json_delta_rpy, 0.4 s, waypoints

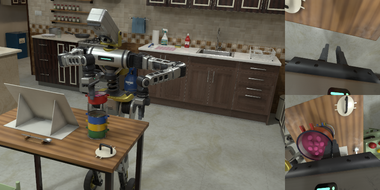R 492 104 260, -1 12 -99, 100 -1 -1, 4. L 389 359 152, 0 0 -100, -100 2 0, 24. Base. Camera 1790 800 786, -90 -28 -32, -32 95 6

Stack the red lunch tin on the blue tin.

{"right": {"position": {"x": -0.4, "y": -2.3, "z": -10.7}, "rotation": {"roll": -4.3, "pitch": 0.5, "yaw": 0.2}, "grip": 0.00}, "left": {"position": {"x": -0.2, "y": -0.1, "z": 0.2}}, "base": {"forward": -0.1, "left": 0.0, "turn_left": 0.0}}
